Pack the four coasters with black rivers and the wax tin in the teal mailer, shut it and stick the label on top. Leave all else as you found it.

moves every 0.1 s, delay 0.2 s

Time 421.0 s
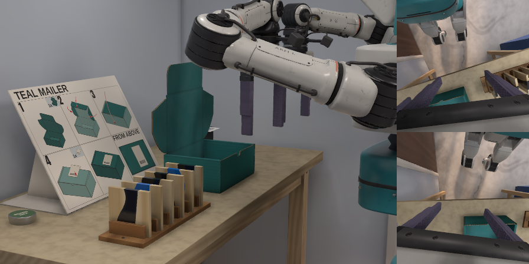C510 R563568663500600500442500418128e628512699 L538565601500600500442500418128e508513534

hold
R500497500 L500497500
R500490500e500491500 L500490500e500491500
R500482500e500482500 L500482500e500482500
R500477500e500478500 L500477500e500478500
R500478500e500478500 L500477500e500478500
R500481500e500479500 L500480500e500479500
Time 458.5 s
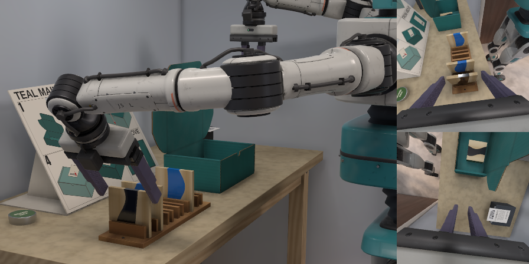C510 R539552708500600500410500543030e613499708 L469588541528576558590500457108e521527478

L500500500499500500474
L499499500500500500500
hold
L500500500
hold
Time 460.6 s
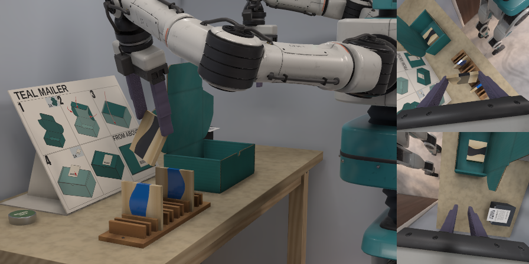C510 R539552708500600500410500543030e613499708 L481557571514593533552522417089e512517490

L518500546497513512500
L518501546497514511500e485489537
L518502545497514511500e487487540
L518503546497513511500e489488542
L518505545497513511500e491491545
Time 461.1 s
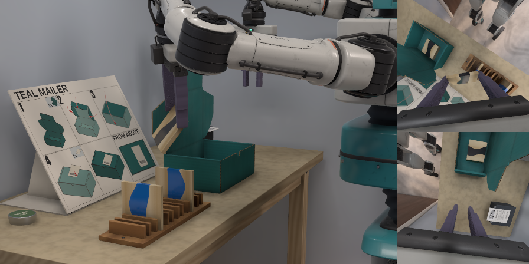C510 R539552708500600501410500543030e613499708 L491557597501597524523523405089e503512509

L517506545497513511500e494491547
L517508544497513511500e498490548
L517511544497514511500
L517513544497514512500
L517515544497513512500
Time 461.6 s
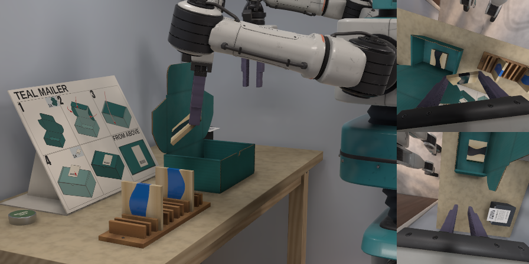C510 R539552708500600501410500543030e613499708 L500562622485597518494517402089e500507536

L516517543497513511500
L516518543497514511500
L516518542497513511500e517500547
L515516538497512510500
L512513532498510508500
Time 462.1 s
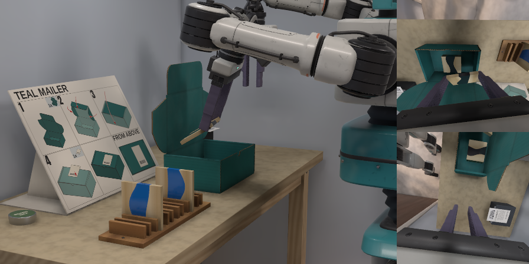C510 R539552708500600501410500543030e613499708 L509571646469594516467505406089e507507563

L506508518499506505500
L501502505
hold
hold
L498516501
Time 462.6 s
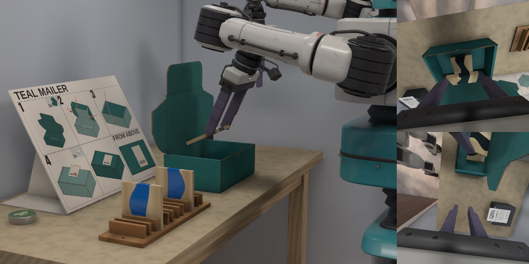C510 R539552708500600500410500543030e613499708 L512575655463591517457500410089e511508573

L496532503
L495540503
L496539501e499518503
L499530500
L502519499
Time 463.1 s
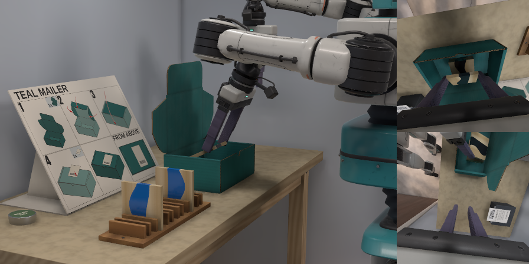C510 R539552708500600500410500543030e613498708 L511591655463591517457500410089e510516574

L504518498
L503518498500500499515
L502512499
hold
L500502499499500498500
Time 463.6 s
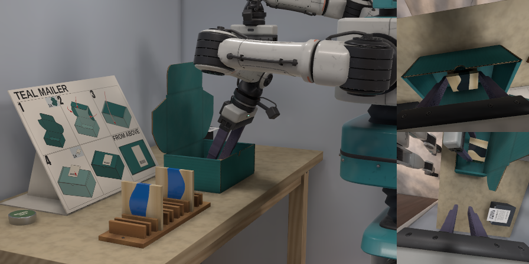C510 R539552708500600500410500543030e613498708 L512599655462591518457500409089e510520575

hold
hold
hold
hold
L504484498
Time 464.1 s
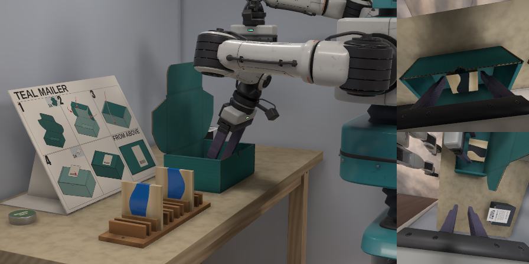C510 R539552708500600500410500543030e613498708 L512600655463591517457500410104e510521575

L508468494500501500492e499480496
L513460485500502501500e496473488
L514461476501503501488
L498470467501503501500
L480481461500504501500
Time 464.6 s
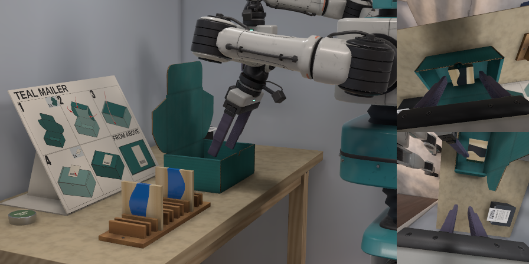C510 R539552708500600500410500543030e613499708 L517584649463591520455501411092e508511569

L468490461500504501500
L462496462500503501500e486497448
L460499463500503501500e490499448
L460500465500503501500e493503448
L460500465500503501500e497506450
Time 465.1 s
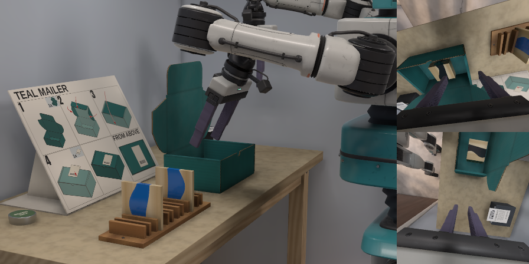C510 R539552708500600500410500543030e613499708 L500578628462589524449501414092e500508542

L460500465500503501500e500507451
L460500465500503501500e504505453
L459500465501503502500
L459500466501503502500
L459501466500503501500
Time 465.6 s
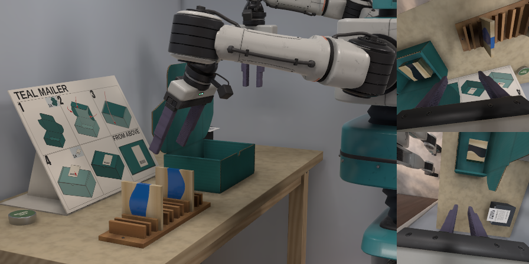C510 R539552708500600500410500543030e613499708 L478578608462588528443501418092e502512515

L459502467500503501500
L458504468501503501500e510506473
L457506469501503502500e509506478
L457507470501504502500e507507484
L457510472500504502500e504507491
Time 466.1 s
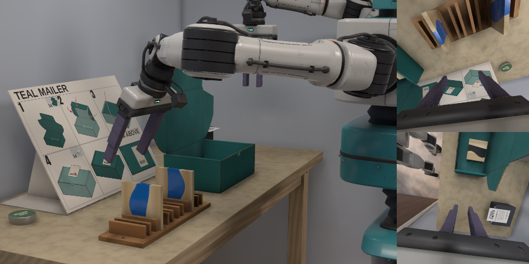C510 R539552708500600500410500543030e613498708 L455579590462587531438501422092e507516498

L456511473500503502500
L455512475501503501500
L455514475501503501500
L455515476501503502500
L456515478501503502500
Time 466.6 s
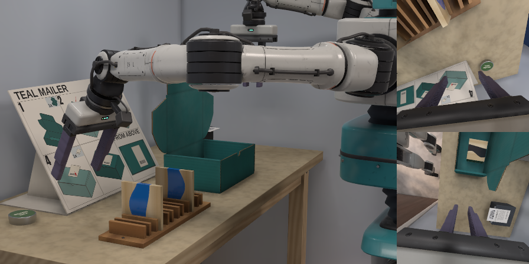C510 R539552708500600500410500543030e613499708 L431586574463586535432501426092e508521497

L460513480500503502500
L467511484500502502500
L481507491
hold
L500499501500500501500
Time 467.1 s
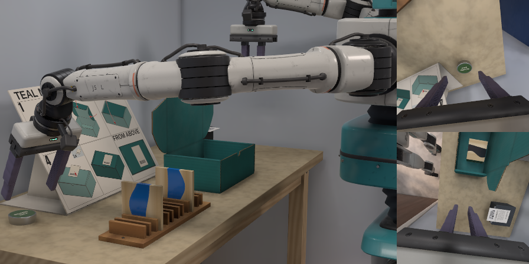C510 R539552708500600501410500543030e613499708 L412593564463585538429501429092e504527505

hold
hold
L498509502500500500496
L496517504500500500492e496503510
L495521505e496506512
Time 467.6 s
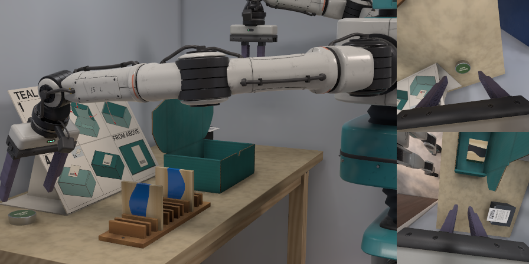C510 R539552708500600500410500543030e613499708 L412594565462585538429500429092e504527505

L494520505500500500488
L496522504
L496519504
L497511503
L499504501
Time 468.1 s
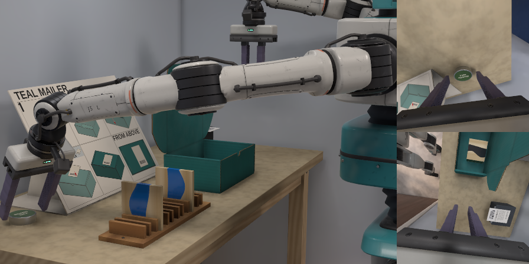C510 R539552708500600500410500543030e613499708 L409605567463585538429501430080e502533512

hold
L500500499500500500469
hold
hold
hold
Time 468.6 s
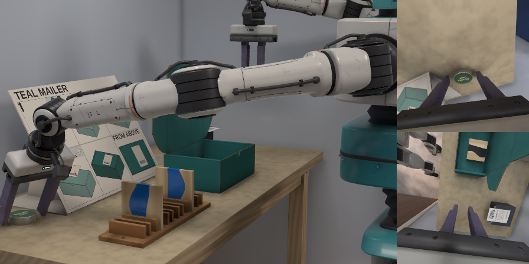C510 R539552708500600500410500543030e613499708 L409606567463585538429501429068e502533513

hold
hold
L500500500500500500492
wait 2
L503485501
L508470502500501500500
L522465503500502500500
L536468504500503500500
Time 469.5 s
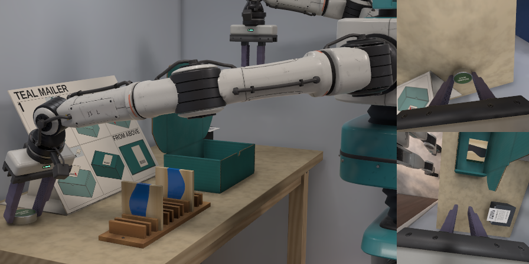C510 R539552708500600500410500543030e613499708 L410602568463585538429500430055e502530510

Re501500500 L542469505500503500500e515480465
L544470506500504499500
L546472508500504499500
L546474511500504499500
L546476515500504499500
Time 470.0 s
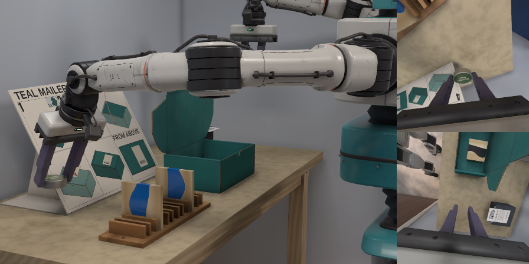C510 R539552708500600500410500543030e613499708 L430584570464585539425499433055e511521492

L546480519500504499500
L545484524500504499500
L545488527500505499500e499492503
L544492531500505499500
L542495533500504499500
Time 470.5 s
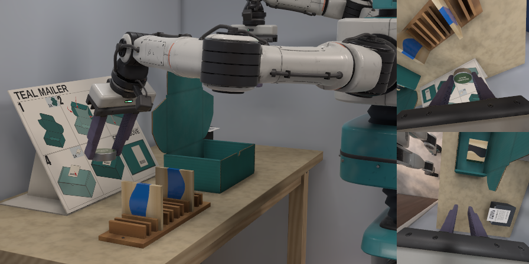C510 R539552708500600500410500543030e613499708 L455573581467584542421499439055e514518487

L540498536500504499500
L540500537501504499500
L539500537501504500500
L538500538500504500500e486490531
L536502540500503500500e486488536
